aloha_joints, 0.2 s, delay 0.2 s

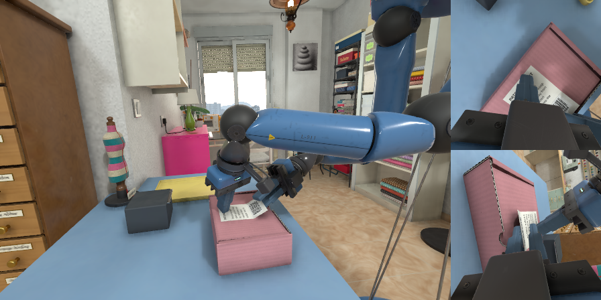R joints -14 -6 103 26 -33 -107, 569 -36 92, 81 45 -38, 42 2 91, 14. L joints -17 39 60 19 -83 -41, 665 -35 88, 16 -38 -91, -85 -52 7, 0. Torso joints 677. Base. Camera 697 441 325, -9 -98 -20, -99 10 -6
[-0.291, 0.674, 1.046, 0.329, -1.450, -0.712, 0.00, -0.251, -0.103, 1.792, 0.455, -0.569, -1.876, 0.15, 0.677, 0.000, 0.000, 0.000]

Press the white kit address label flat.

[-0.291, 0.672, 1.042, 0.329, -1.444, -0.714, 0.00, -0.271, -0.175, 1.870, 0.420, -0.567, -1.838, 0.15, 0.677, 0.000, 0.000, 0.000]
